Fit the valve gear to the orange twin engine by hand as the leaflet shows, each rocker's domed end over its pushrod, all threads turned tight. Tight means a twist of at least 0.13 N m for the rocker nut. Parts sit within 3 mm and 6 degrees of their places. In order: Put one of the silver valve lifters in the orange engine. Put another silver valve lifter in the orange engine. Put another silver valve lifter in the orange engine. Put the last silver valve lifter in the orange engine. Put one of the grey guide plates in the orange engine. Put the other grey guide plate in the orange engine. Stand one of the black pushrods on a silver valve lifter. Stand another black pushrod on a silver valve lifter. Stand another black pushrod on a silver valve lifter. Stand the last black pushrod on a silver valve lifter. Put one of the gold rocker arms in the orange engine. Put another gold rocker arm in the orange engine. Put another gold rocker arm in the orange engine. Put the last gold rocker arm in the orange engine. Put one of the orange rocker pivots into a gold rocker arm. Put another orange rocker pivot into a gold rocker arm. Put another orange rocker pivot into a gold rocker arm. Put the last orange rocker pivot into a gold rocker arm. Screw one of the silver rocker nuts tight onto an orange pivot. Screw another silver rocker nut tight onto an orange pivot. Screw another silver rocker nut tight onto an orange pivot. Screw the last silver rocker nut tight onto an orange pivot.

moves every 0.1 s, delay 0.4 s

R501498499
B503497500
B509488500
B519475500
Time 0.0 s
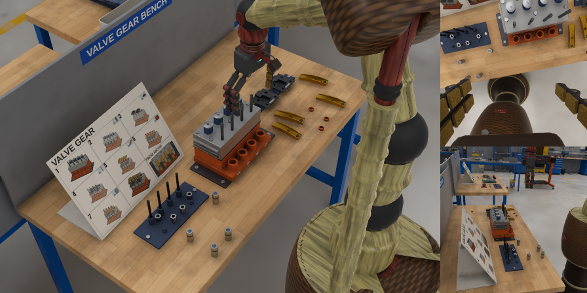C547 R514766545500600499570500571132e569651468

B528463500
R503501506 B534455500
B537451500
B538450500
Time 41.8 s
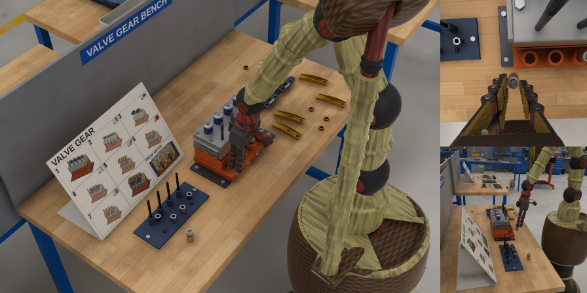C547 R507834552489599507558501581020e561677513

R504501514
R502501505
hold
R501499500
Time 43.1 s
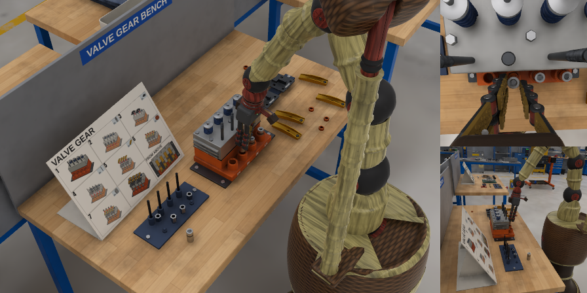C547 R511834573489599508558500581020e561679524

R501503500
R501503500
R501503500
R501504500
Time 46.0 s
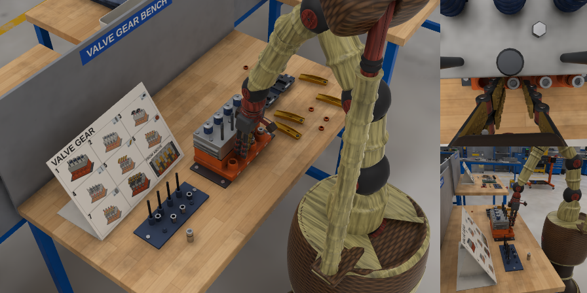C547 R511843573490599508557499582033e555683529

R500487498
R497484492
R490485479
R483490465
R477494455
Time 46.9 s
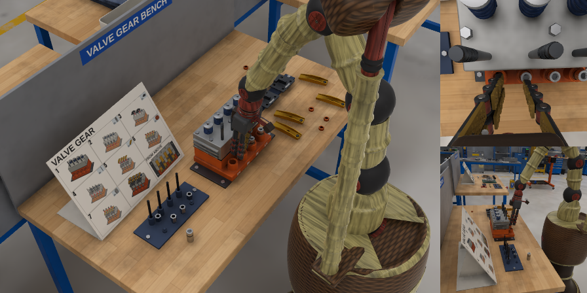C547 R507837565490599509557499582033e557680522

R473501447
R473501446
R473502447
R473502447
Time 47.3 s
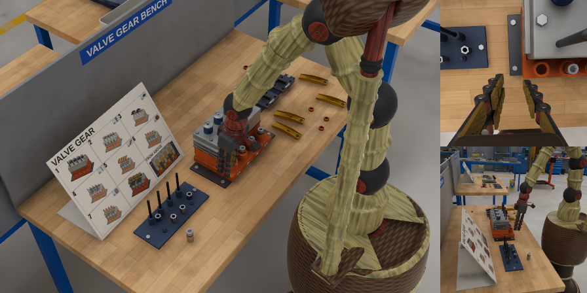C547 R497836545490599509558499582033e554679512

R474503447498500501500
R474504448
R477506453
R481507462
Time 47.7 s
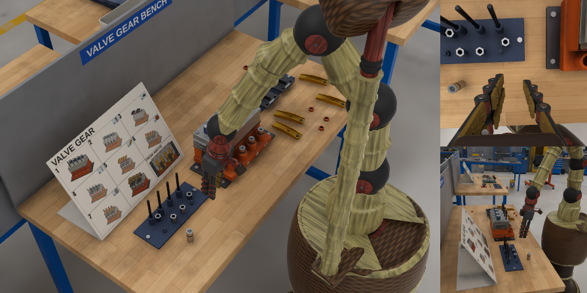C547 R487837526490599509558498582033e549680504

R487506474
R493505486
R498503494
hold
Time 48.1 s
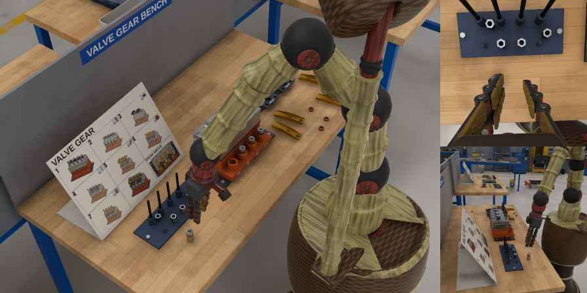C547 R476839503489599509558499582033e542683496

hold
hold
R502504500
R502509500
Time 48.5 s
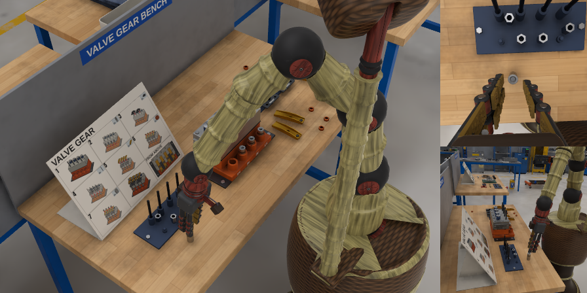C547 R472842496489599508558499582033e538685493

R502514500
R501514500
R501513500
R501510500
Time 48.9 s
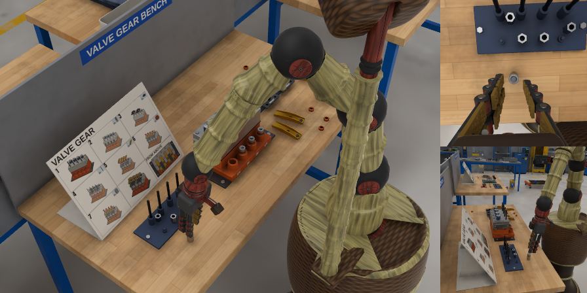C547 R472842496489599508558500582033e537686493

R502505500
R502501500
hold
hold
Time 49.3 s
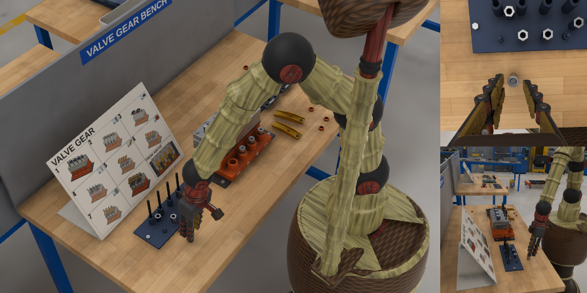C547 R472848496489599508558500582033e533689493

R501498500500500500478
hold
hold
hold
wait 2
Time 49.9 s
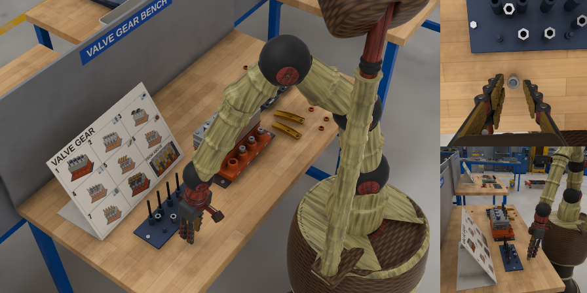C547 R472850496489599508558500582033e531690493

hold
hold
hold
R502496500
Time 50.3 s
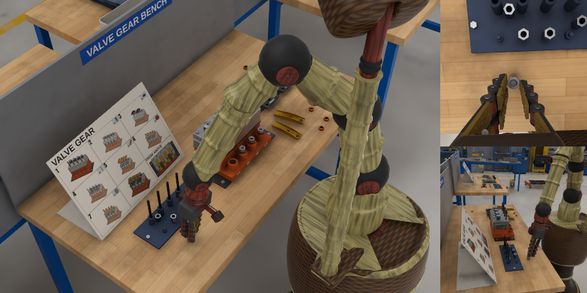C547 R472850496489599508558500582021e531690493

R503492504
R506487510
R512484521
R518482533
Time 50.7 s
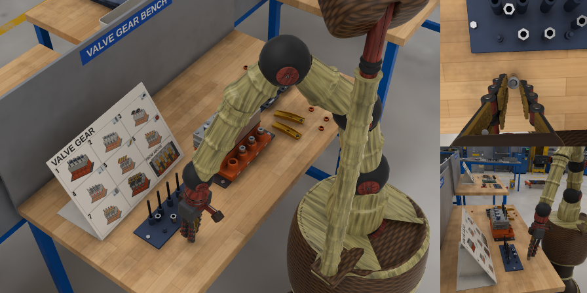C547 R472850496489599508558500582020e531690493

R522482542
R523483547
R524484548
R525485549
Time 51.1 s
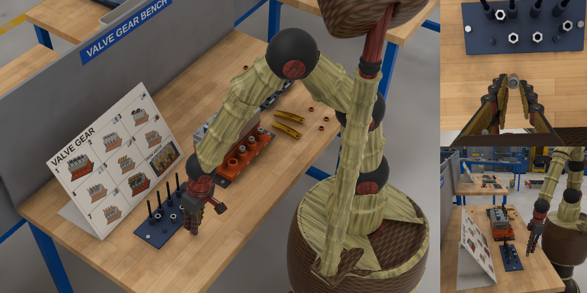C547 R475846501489599508558500582020e535687495

R525485549
R526486550
R526486550e515494517
R527488550
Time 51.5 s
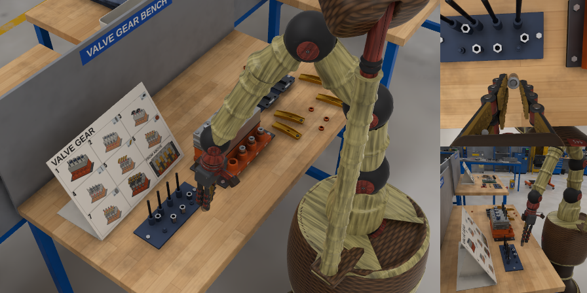C547 R483840520488599507558501582020e545682503

R526489549
R525491548
R521492542501500499500
R517496533
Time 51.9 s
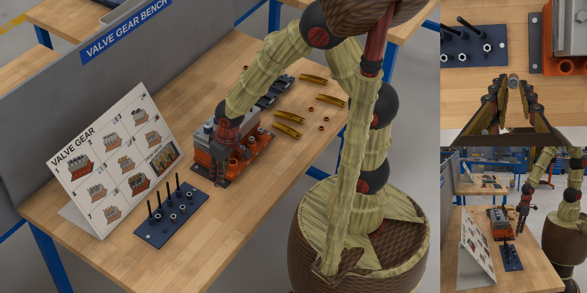C547 R493835540488599506557501582020e553679510

R512500522
R506502512
hold
hold
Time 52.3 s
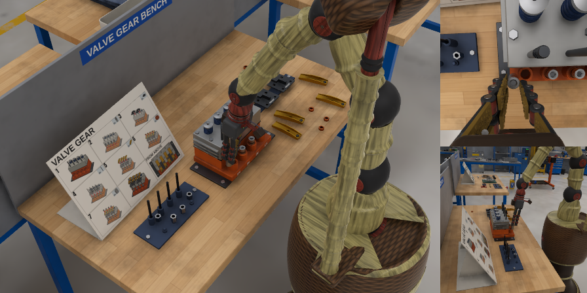C547 R501832558489599506557502582020e559678516

hold
hold
hold
R502500501
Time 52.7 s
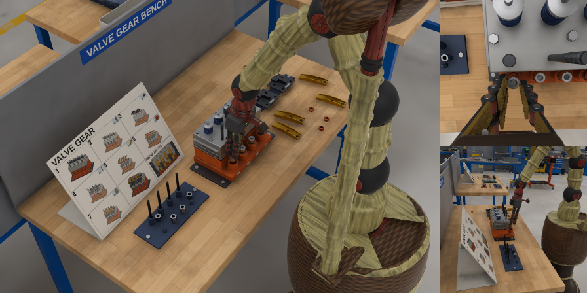C547 R503833562489599507557500582020e558679519

R502502500
R501503500501500500500
R501503500
R501504500
R502504500
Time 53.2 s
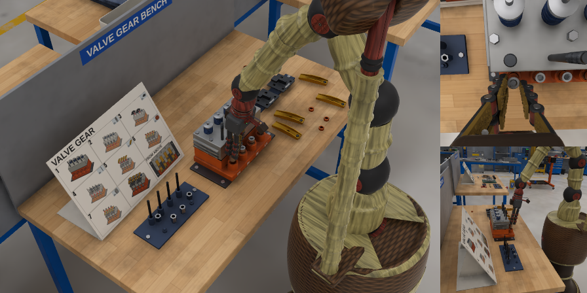C547 R503833562489599507557500582020e558679519

R502504500
R502504500
R502504500
R501504500
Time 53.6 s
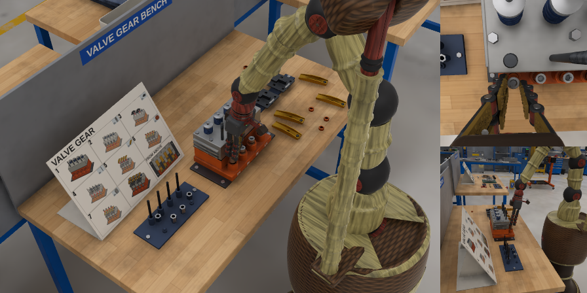C547 R503835562489599508557500582020e557679520

R501503500
R501504500
R501503500
R502504500
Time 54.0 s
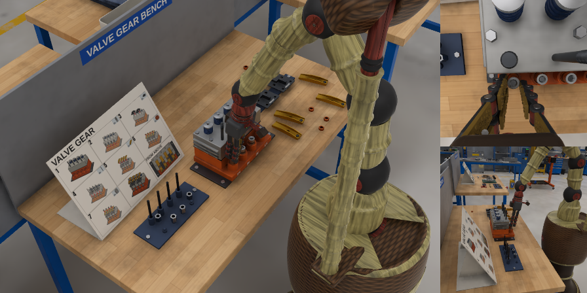C547 R503838562489599508557500582020e556680521

R502504500
R502504500
R501503500
R501503500
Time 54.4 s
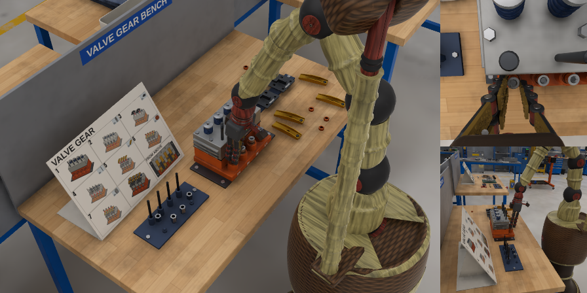C547 R503840562489599508557500582020e554681522

R501502500
hold
hold
R501498500
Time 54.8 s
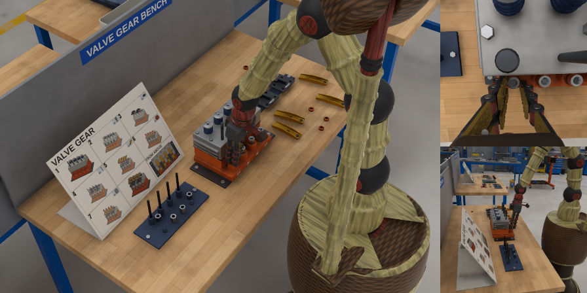C547 R503842562489599508557500582020e553682523

hold
hold
hold
R501499500500500500512
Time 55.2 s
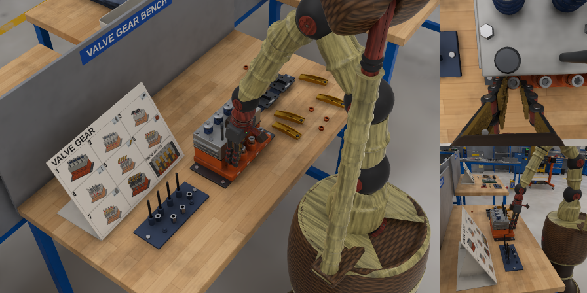C547 R503842562489599508557500582020e552683524

hold
hold
hold
hold
hold
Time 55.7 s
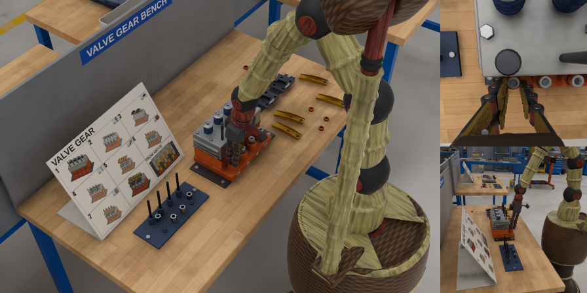C547 R503842562490599508557499582020e552683524

R502498500
R502497500
R503494500
R504489500
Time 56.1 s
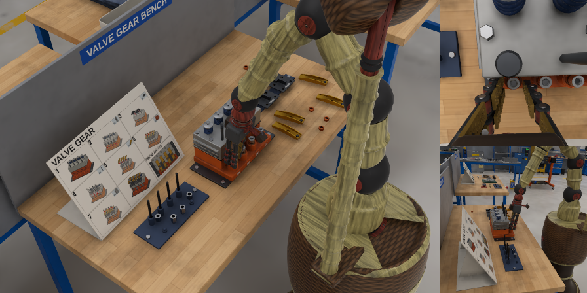C547 R503842562490599508557499582032e552683524

R511486502
R524488506
R537492513
R546494521499501499500
R550495529
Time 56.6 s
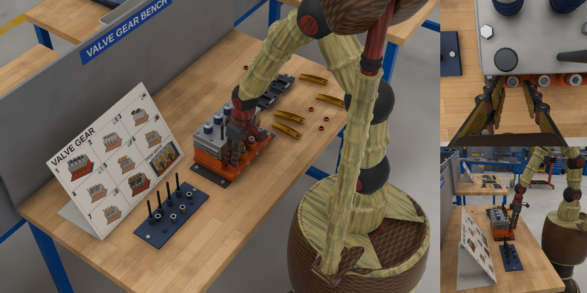C547 R504841562490599508557499582032e554682523

R549497536499500498500
R545499542499500497500
R540501547499500496500
R536502551499500496500
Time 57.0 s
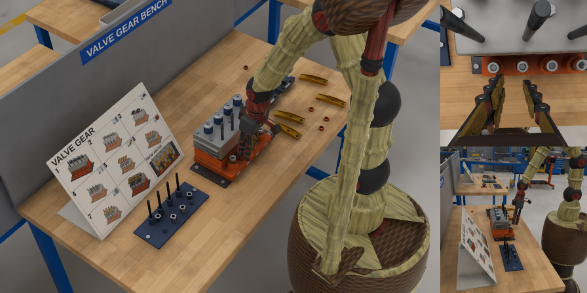C547 R516837567489599507558500582032e562679522

R533503553499500497500
R529504554499500497500
R525505555499500497500
R520506557500500496500
